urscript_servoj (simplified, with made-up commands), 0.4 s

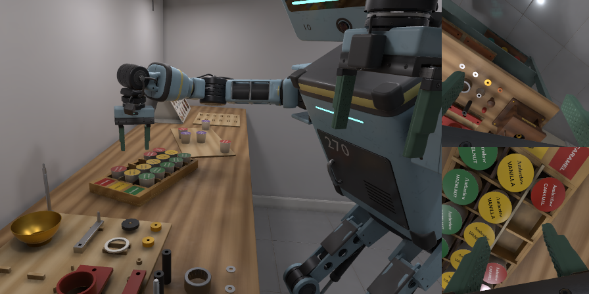R joints 114 40 -69 70 -102 102 -63, 631 -329 114, 1 -1 -100, 100 2 1, 60. L joints 18 127 42 114 132 -94 44, 385 311 327, 0 0 -100, 0 100 0, 110. Torso joints 338. Base. Camera 693 600 421, -33 -89 -31, -94 33 5
right: servoj([1.9871, 0.6928, -1.2125, 1.2222, -1.7784, 1.7775, -1.1024])
right: rq_move(117)
left: servoj([0.3098, 2.2148, 0.7282, 1.9910, 2.3062, -1.6389, 0.7655])
left: rq_move(0)
set_torso([0.338])
set_base([0.000, 0.000, 0.0000])

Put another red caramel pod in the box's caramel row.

right: servoj([1.8954, 1.0116, -1.1506, 1.6521, -1.6821, 1.7999, -0.9873])
set_base([0.000, 0.000, 0.0001])
